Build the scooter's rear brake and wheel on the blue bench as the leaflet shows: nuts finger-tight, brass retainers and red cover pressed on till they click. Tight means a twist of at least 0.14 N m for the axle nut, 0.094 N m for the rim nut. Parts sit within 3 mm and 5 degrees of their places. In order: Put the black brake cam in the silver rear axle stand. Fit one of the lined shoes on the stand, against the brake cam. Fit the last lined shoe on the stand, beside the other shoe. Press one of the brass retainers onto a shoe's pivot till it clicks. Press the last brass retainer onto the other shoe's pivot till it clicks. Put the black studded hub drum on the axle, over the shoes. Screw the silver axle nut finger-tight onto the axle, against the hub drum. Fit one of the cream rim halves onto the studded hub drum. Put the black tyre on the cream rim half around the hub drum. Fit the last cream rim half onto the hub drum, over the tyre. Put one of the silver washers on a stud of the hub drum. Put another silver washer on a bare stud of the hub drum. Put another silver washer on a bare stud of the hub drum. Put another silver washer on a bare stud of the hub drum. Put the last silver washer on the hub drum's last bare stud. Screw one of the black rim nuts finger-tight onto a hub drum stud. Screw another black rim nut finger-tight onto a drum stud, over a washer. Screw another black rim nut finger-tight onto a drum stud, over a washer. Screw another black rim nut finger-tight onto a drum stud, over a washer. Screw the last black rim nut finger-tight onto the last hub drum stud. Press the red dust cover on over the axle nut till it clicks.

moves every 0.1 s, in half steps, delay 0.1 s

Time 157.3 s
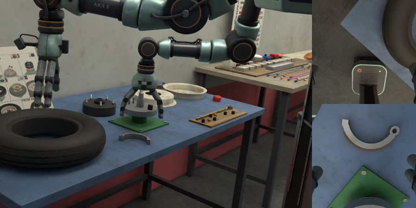C516 R497608601499600499400499503121t500430646i512569647m488568647e575540598 L441565497500600500498500600126t500575645i512426647m488426647e519506482

R489528447500522500500
R495514471
R501504490500504500500
hold
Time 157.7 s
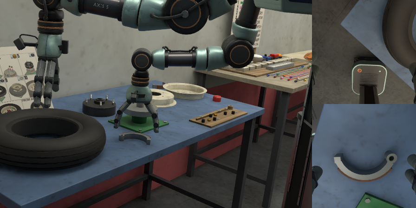C516 R494614591500600500401500516122t500430646i512569647m488568647e573541591 L441565497500600500498500600126t500575645i512426647m488426647e520506482

hold
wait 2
R502498500
hold
hold
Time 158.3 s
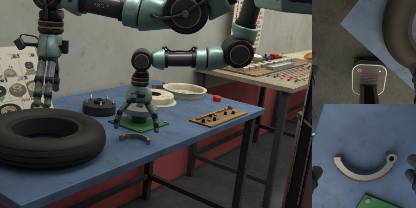C516 R494614592500600499401500516122t500430646i512569647m488568647e573541592 L441565497500600500498500600126t500575645i512426647m488426647e520506482

R502498500
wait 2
R502508500
R502516500502502500500
R502522500
